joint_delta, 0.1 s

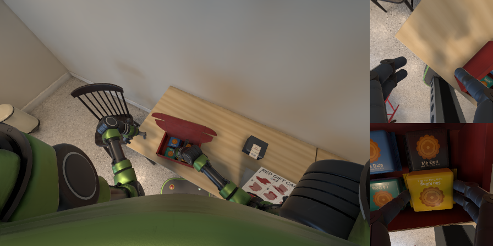R joints -47 -15 99 14 -49 142, 318 23 868, 13 -11 -99, -25 -96 7, 66, tips 0 -41 145, 12 41 146, -12 42 146. L joints 31 -8 105 40 -105 82, 381 321 943, 0 0 -100, 26 -96 0, 78, tips 0 48 145, 12 -48 147, -12 -47 147. Torso joints 798. Base. Camera 94 5 1783, 44 3 -90, 7 -100 0

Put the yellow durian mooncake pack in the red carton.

R497508449508544489485t500507499i500494500m500494500 L500500499500500500501t500500500i500500500m500500500 B500500500
